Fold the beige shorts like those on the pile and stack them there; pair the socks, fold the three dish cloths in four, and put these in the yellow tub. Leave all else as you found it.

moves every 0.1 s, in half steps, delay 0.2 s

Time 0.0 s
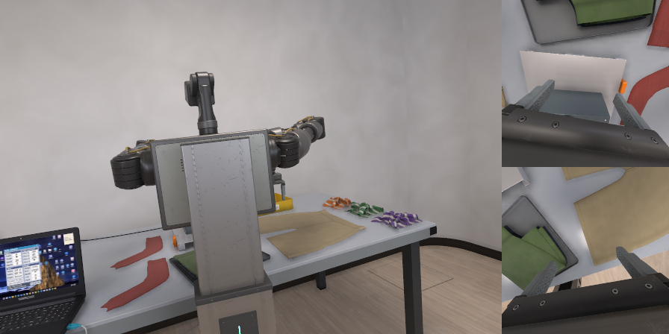C507 R514586581500600500598500521110e572506590 L419598618500600500402500478110e382512573

hold
B500500498
B499500493
B499500485
B499500477
R503500499 B498500470
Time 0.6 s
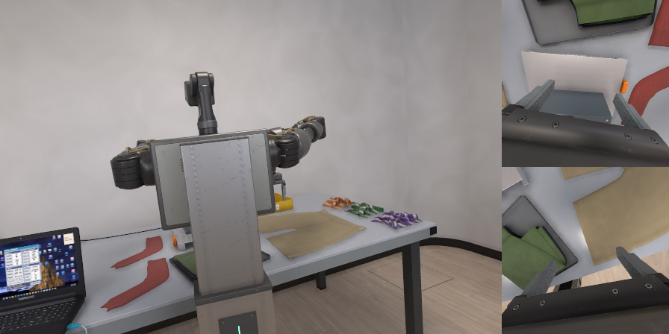C507 R515586581500600500598500520110e573506589 L421598618500600500402500480110e383512573

R503500499 B497500463
L503500499 B497500455
B497500449
B496500443
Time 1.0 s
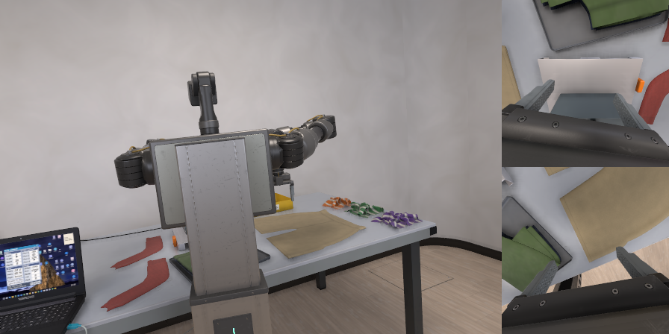C507 R527586573500600500600500509110e585506575 L437598622500600500400500491110e395512581

R503500499 B495500438
L503498499 B495500433
B495500427
B494500424
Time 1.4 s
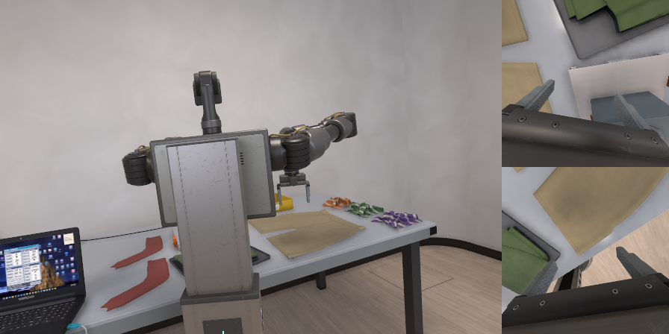C507 R541586562500600500600500494110e597506558 L459598623500600500400500506110e409512588

B494500420
B494500416
B494500414
B493500413
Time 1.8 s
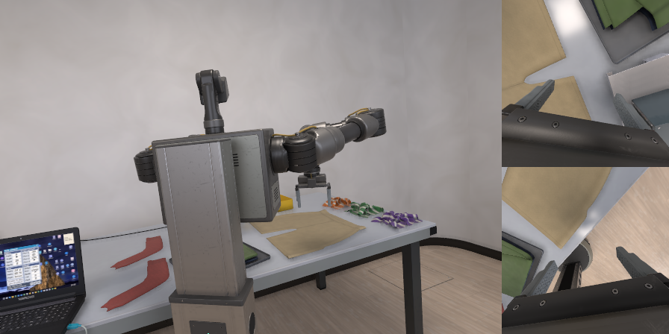C507 R558586541500600500596500472110e612506526 L492598619500600500404500528110e435512596

B494500413
B494500410
L500500500 B494500411
B493500413
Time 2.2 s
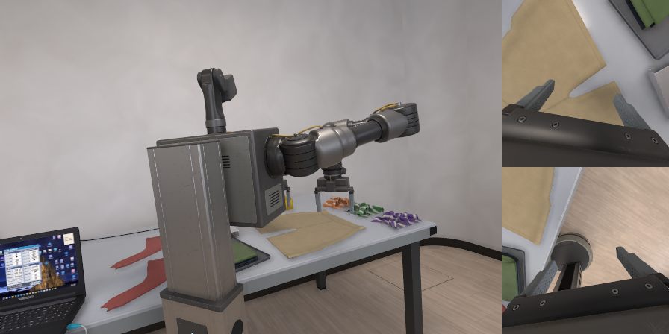C507 R572586514500600500586500449110e620506486 L527598605500600500414500551110e465512598

B493500414
B494500417
B494500419
B494500423
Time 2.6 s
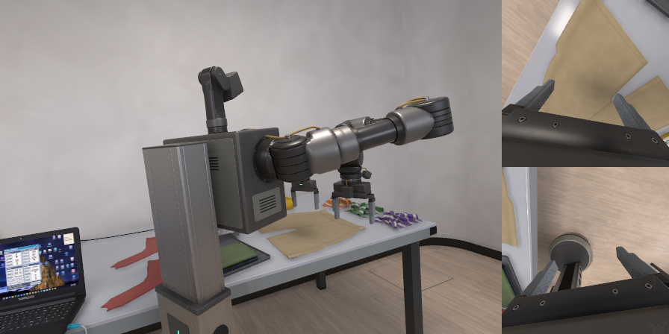C507 R578586481500600500569500427110e615506436 L561598581500600500431500572110e503512589

B495500429
B495500433
B495500438
B496500444
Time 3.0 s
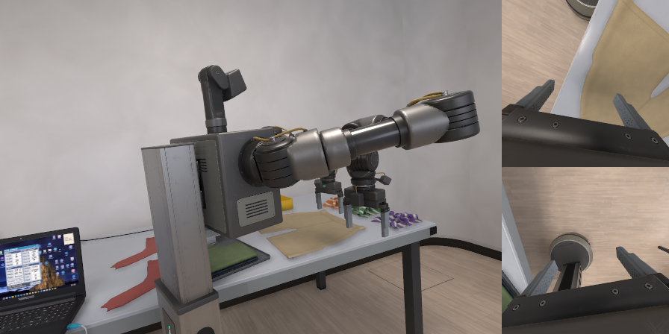C507 R577586458500600500554500416110e607506410 L579598560500600500446500584110e521512580

L497498501 B496500451
B497500458
L498500504 B497500464
B498500471
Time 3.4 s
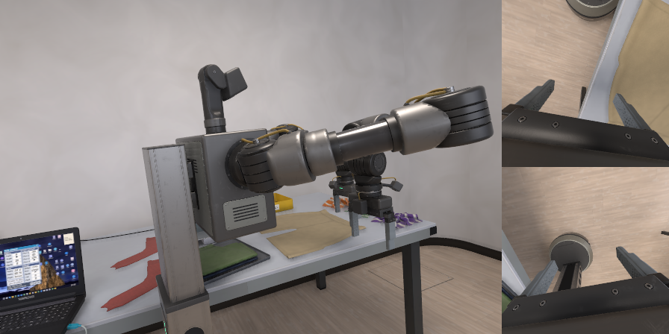C507 R572586438500600500539500408110e591506382 L591598538500600500461500592110e540512566

R501500503 B498500479
L499500502 B499500487
R500500504 L498500504 B500500495
B504500499
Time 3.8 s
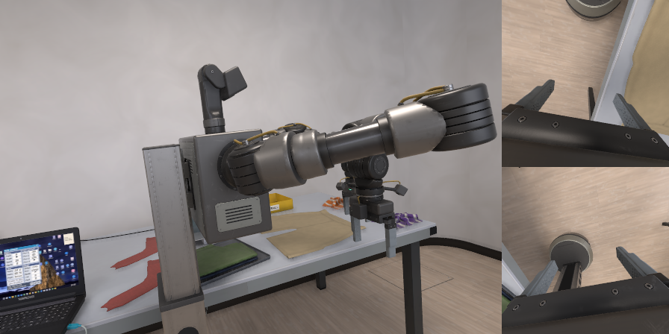C507 R570586431500600500533500405110e586506375 L595598529500600500467500594110e545512561

B513500501
B524500501
L506504501 B534500502
B543500503
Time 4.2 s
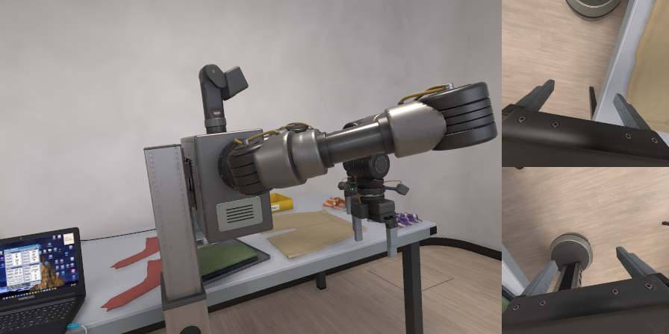C507 R572585431501600500532500405110e587506374 L598597529501600500468500595110e548512561

B551500503
B558500502
B564500502
B568500501
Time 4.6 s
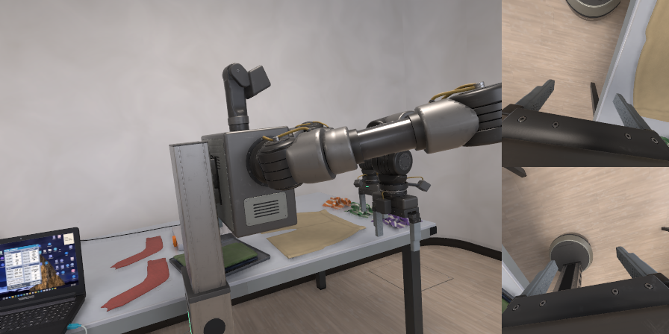C507 R590586437500600500532500405110e603506380 L616598536500600500468500595110e564512567

B571500501
B571500500
B571500500
B568500500
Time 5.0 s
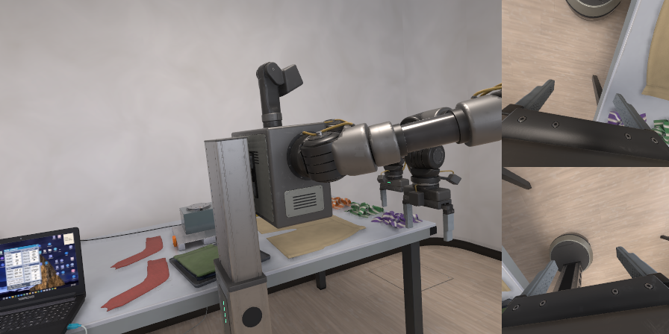C507 R618586447500600500532500405110e629506389 L643598545500600500467500595110e590512576

B563500500
B557500500
B552500500
B543500500
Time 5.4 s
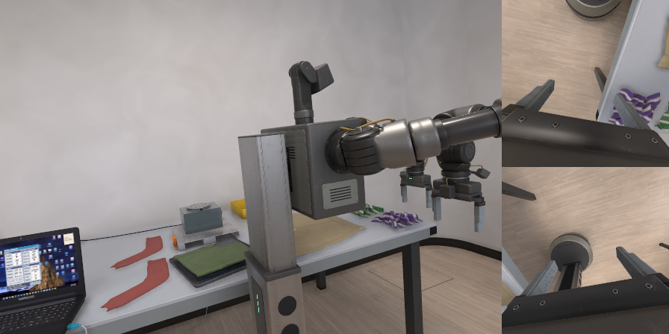C507 R644586456500600500532500405110e656506398 L669598554500600500468500595110e617512585

B534500500
B524500500
B512500500
hold
